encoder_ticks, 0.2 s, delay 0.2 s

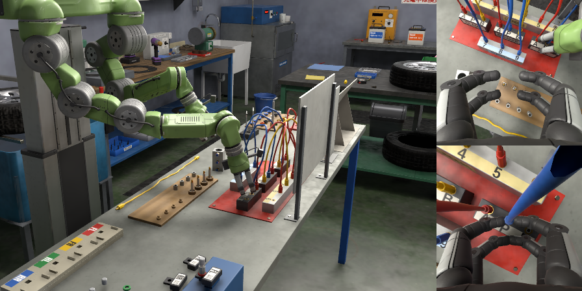R joints -30 28 32 31 24 -85 115, 628 113 47, 28 15 -95, 49 -87 1, 9, tips 18 -12 131, 18 13 131, -18 5 130, -18 -5 130. L joints -10 -66 89 90 18 -105 151, 439 204 186, 48 18 -86, 36 -93 0, 27, tips 18 22 131, 18 -22 131, -18 -21 131, -18 22 130. Torso joints 800. Base. Camera 1179 -1204 720, -43 84 -34, 89 45 1
1711,2366,2409,2400,2326,1077,3353,9,18,-12,131,18,13,131,-18,5,130,-18,-5,130,1937,1297,3063,3077,2248,859,3765,27,18,22,131,18,-22,131,-18,-21,131,-18,22,130,800,0,0,2048

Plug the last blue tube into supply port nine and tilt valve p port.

1709,2600,2248,2229,2348,1016,3379,0,18,9,115,18,-16,107,-18,-22,107,-18,23,106,1936,1295,3064,3079,2248,858,3765,27,18,22,131,18,-21,130,-18,-21,131,-18,22,130,799,0,0,2048
